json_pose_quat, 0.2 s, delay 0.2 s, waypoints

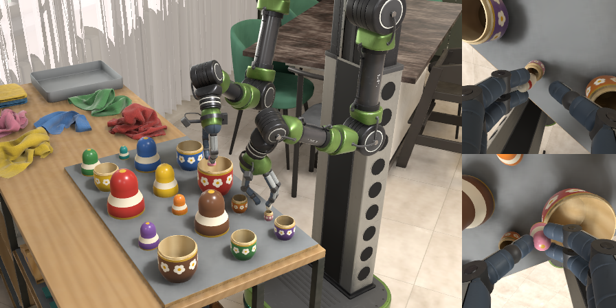R 486 34 163, 0 0 -100, -36 -93 0, 9, tips 0 -13 145, 12 13 146, -12 13 146. L 413 193 74, -13 19 -97, 56 -79 -23, 20, tips 0 19 146, 12 -18 147, -12 -18 146. Base. Camera 1256 1343 977, -48 -74 -47, -84 54 0
{"right": {"position": [0.486, 0.034, 0.163], "rotation": [0.001, -0.983, 0.186, -0.001], "gripper": 0.009, "thumb": [0.000, -0.013, 0.145], "index": [0.012, 0.013, 0.146], "middle": [-0.012, 0.013, 0.146]}, "left": {"position": [0.413, 0.193, 0.074], "rotation": [0.110, -0.946, -0.302, 0.035], "gripper": 0.020, "thumb": [0.000, 0.019, 0.146], "index": [0.012, -0.018, 0.147], "middle": [-0.012, -0.018, 0.146]}, "base": [0.000, 0.000, 0.000]}

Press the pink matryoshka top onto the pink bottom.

{"right": {"position": [0.486, 0.033, 0.163], "gripper": 0.000, "thumb": [0.000, -0.006, 0.143], "index": [0.012, 0.007, 0.144], "middle": [-0.012, 0.006, 0.144]}, "left": {"position": [0.412, 0.194, 0.061], "rotation": [0.127, -0.944, -0.301, 0.042], "index": [0.012, -0.019, 0.147], "middle": [-0.012, -0.017, 0.146]}}
